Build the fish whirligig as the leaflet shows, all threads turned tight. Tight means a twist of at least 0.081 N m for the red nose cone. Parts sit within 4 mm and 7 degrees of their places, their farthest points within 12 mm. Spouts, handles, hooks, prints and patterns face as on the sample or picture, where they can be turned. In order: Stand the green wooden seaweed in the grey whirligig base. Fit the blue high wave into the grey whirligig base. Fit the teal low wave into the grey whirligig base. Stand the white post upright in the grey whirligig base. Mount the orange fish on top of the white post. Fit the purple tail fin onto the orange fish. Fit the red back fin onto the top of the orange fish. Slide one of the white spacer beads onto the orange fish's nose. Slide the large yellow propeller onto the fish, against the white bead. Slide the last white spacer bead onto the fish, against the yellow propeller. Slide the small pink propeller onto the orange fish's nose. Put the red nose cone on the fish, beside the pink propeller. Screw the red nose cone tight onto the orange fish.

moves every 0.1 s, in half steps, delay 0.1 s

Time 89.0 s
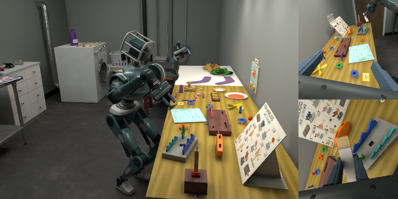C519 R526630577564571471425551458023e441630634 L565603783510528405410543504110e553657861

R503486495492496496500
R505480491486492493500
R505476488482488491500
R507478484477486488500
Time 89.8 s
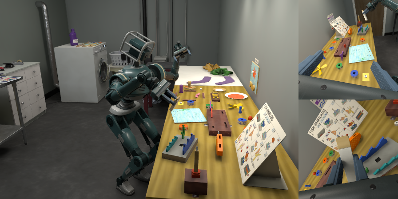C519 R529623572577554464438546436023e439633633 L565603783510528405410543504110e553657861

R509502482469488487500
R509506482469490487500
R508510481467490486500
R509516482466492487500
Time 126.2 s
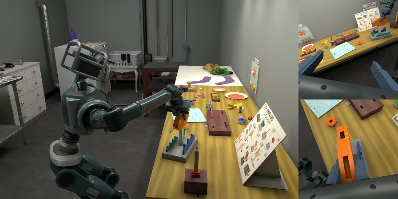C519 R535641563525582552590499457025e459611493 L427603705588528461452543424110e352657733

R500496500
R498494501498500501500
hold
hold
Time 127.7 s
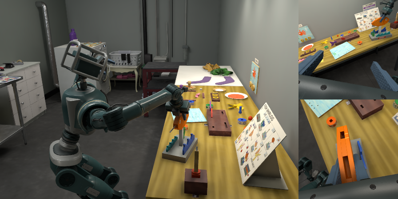C519 R535641563525582551590499457025e459610494 L427603705588528461452543424110e352657733

hold
hold
hold
hold
R500496500
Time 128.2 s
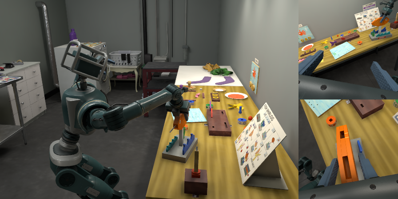C519 R535642563524583551590500457046e460610494 L427603705588528461452543424110e352657733

R500488500
R500476500
R500462500
R505448491500500500486
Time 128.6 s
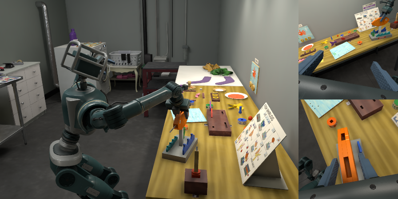C519 R535638563524583551590500457046e459608494 L427603705588528461452543424110e352657733

R513440479498500501500
R520446468497498503500
R525456461495498504500
R525468461495500504500
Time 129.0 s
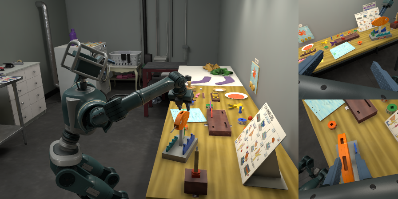C519 R538626558523584550591500458032e460602498 L427603705588528461452543424110e352657733

R519480469496500501500
R512492480
R505498491
hold
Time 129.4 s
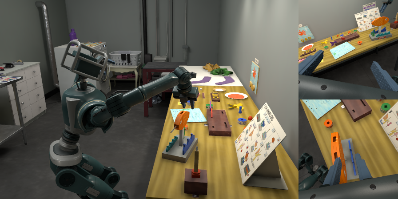C519 R541622552522585548591500458032e462598501 L427603705588528461452543424110e352657733

hold
hold
B503502501
B509506504
B516511506
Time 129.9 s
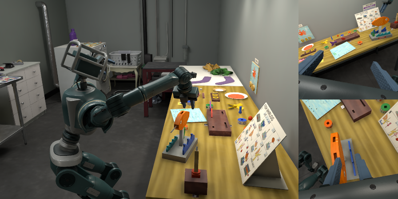C519 R542622553522585548591500458032e462598502 L427602706588528461452543424110e352657733

B522516509
B528521511
B533524513
B537527515
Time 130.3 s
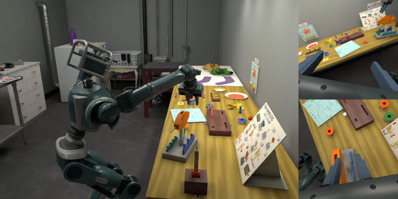C519 R551622569520585549592500461032e471598513 L431603718589528464455543422110e355657741

B542530517
B545533518
B548535519
B549537520
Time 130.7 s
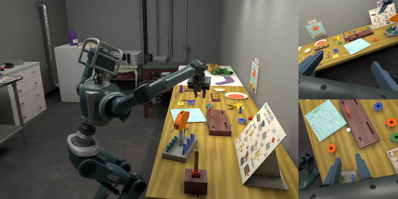C519 R565622597518585550594500466032e488598536 L438603739591528469459543420110e360657758

B551538521
B551537521
B551537521
B549536520
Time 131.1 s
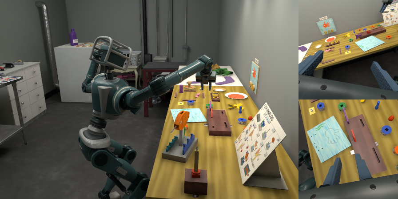C519 R581622632514585551596500472032e507598566 L445603766592528475464543417110e366657779

B547535519
B545533518
B542531517
B538528515
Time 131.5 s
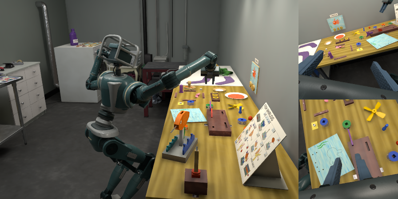C519 R593622664511585551598500478032e524598595 L449603790594528480469543415110e369657800

B533524513
B527519511
B521515509
B516511507
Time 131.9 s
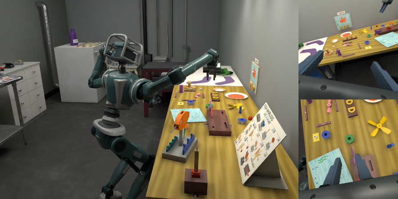C519 R600622687509585552598500482032e534598616 L451603807594528484472543414110e371657814

B510507504
hold
hold
hold
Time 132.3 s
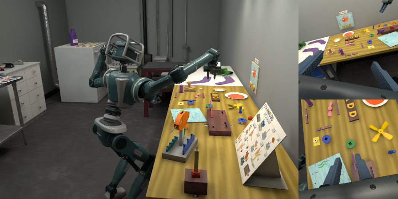C519 R601622692509585552598500483032e537598623 L451603811595528485473543414110e372657819

hold
hold
hold
R500512503
R499528506
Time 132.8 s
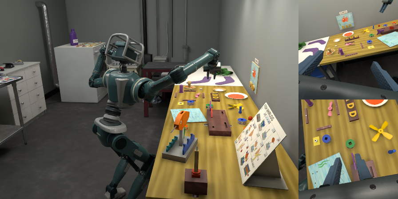C519 R601622692509585552598500483032e537598622 L451603811595528485473543414110e372657819

R498548507500498500500
R496566508
R498586510500498500500
R498598510
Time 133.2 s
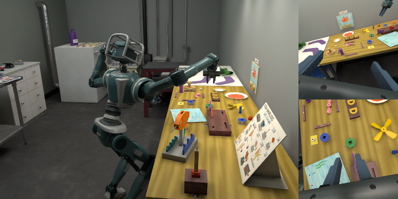C519 R601632693509585552599500483032e538603620 L451603811595528485473543414110e372657819

R498600507
R499596506
R498582504502498499500
R498564501
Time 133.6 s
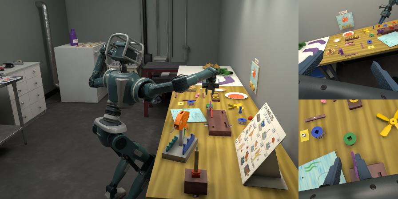C519 R600654695508585552599500484032e539611617 L451603811595528485473543414110e372657819

R500540500500500500500
R500524500
R500510500
hold
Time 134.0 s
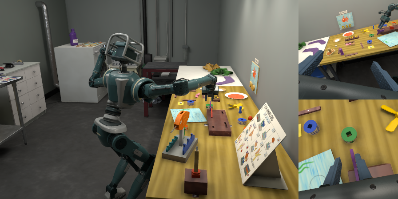C519 R600664695508585552599500485032e540615616 L451603811595528485473543414110e372657819

R500500500
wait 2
R503504497
R506510492
R508520491
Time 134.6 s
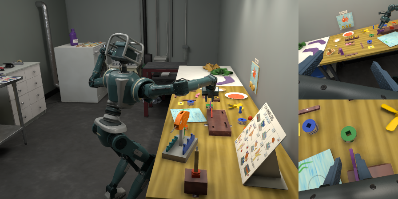C519 R601665695508585552599500484032e540616616 L451603811595528485473543414110e372657819

R508528491
R506536492
R505538493
R502534496
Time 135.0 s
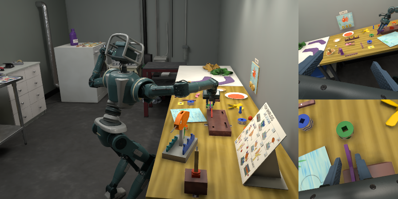C519 R602672693508585552599500484032e541618615 L451603811595528485473543414110e372657819

R502524499
R500516500
R500508500
hold
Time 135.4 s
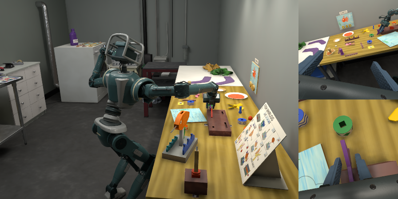C519 R602677693508585552599500484032e541620615 L451603811595528485473543414110e372657819

hold
R500502503
R500504503500502500468
R500504503
hold
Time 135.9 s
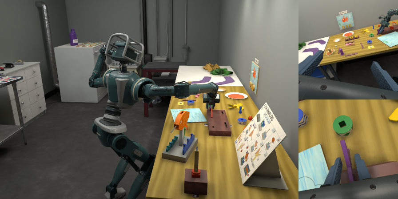C519 R602677693509585552599500484026e541620615 L451603811595528485473543414110e372657819

hold
hold
hold
hold
R500494500
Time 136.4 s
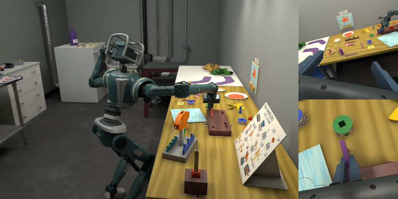C519 R602678693509585552599500484007e541619616 L451603811595528485473543414110e372657819

R499486498
R499476498
R499466498
R497454500
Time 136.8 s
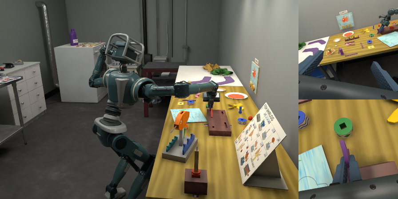C519 R602674693509585552599500484007e541619615 L452603811595528485473543414110e372657819

R496444501500498500500
R488434502e493488498
R481424502500496500500e493488498
R471414509500494500500
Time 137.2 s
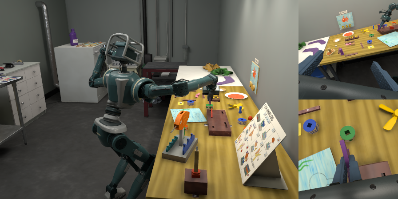C519 R600661693508585552599500485007e540616615 L451603811595528485473543414110e372657819

R461408512501492502500
R450404515501492502500
R445408515501492502500
R437412518503490500500
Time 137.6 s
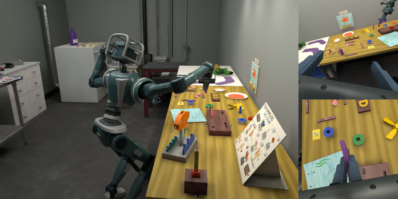C519 R591640696505584553600501490007e537611615 L451603811595528485473543414110e372657819

R431418520503490500500
R424426521503488500500
R418434523503488500500
R423448522503488500500
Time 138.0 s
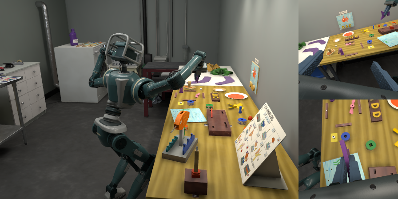C519 R575622700501583555600500499007e533605614 L451603811595528485473543414110e372657819

R433460519503488500500
R449474514503490500500
R466486510500494500500
R484494506
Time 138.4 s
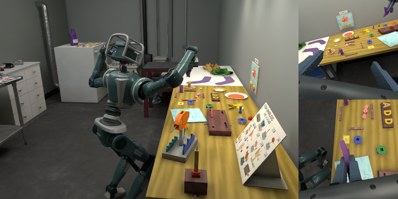C519 R563615704497583556600500506007e530601614 L451603811595528485473543414110e372657819

R496498501501498502500
hold
hold
B499499500
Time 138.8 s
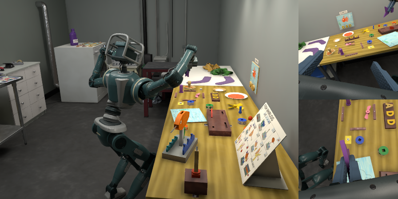C519 R561614704495582556600501507007e529601614 L451603811595528485473543414110e372657819

B498497496
B496493490
B492487482
B489482475
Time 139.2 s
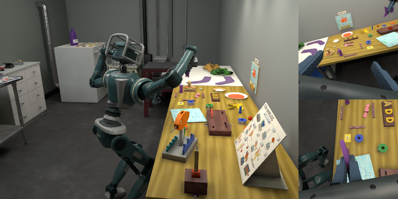C519 R561614700497583556600501505007e528601611 L454603808594528483471543414110e374657818

B486477469
R500500500 B483474463
B481471459
B480468455
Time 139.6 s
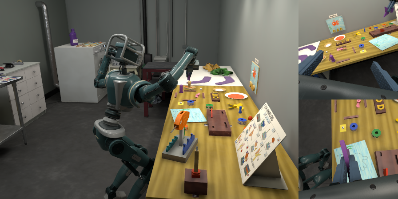C519 R560614675502582557600501495007e519601592 L464603794592528473463543418110e384657813

B479466453
B478466452
B477466451
B477466452
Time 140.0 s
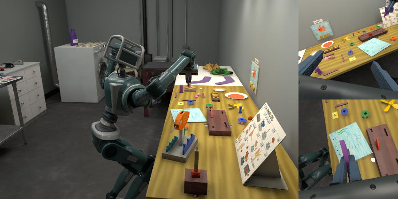C519 R554614641511582556598501480007e502601565 L477603773587528460451543424110e401657803

B479467454
B481470457
B483473462
B485476467
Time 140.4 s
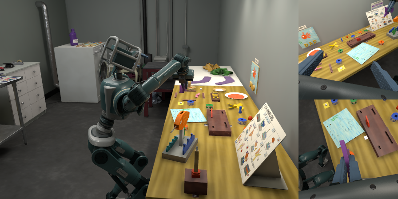C519 R544614609518582554594501467007e481601541 L486603750581528448441543432110e415657791

B487480472
B490485479
B494490486
hold
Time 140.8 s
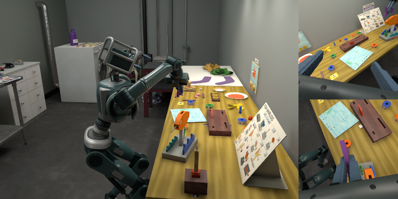C519 R536614592523582552592500460007e467601528 L489603737577528442436543437110e422657782

hold
hold
hold
hold
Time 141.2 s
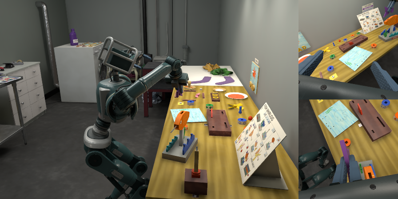C519 R536614592523582552591500459007e465601527 L490603737576528442436543437110e423657781

R508504494
R517510486
R529520479501502502500
R537528472503502503500
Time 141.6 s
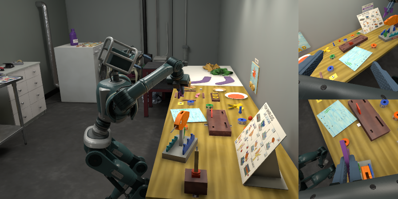C519 R538616590523582552591501459007e466601526 L490603737576528442436543437110e423657781

R537534472503502503500
R531538475
R519536485500502500500
R509530492
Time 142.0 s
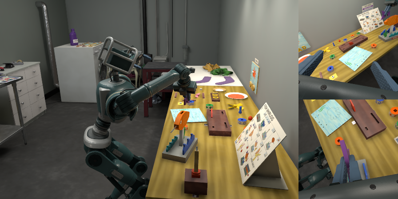C519 R545624584522582553591503458007e469604526 L490603737576528442436543437110e423657781

R503520497
R501512502
R498506501
hold
